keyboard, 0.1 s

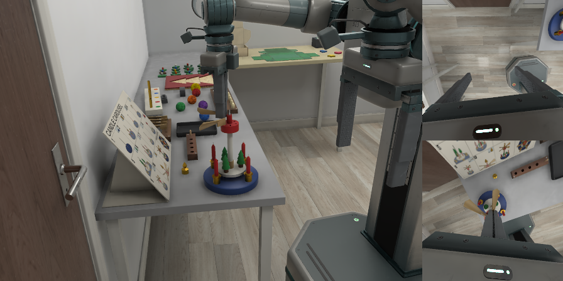R 13 335 891, 0 100 0, 43 0 90, 2. L 243 281 518, 0 100 0, -22 0 97, 128. Base. Camera 541, -2 42 91, 100 4 0

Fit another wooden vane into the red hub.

R> a1 f5 w1 x2
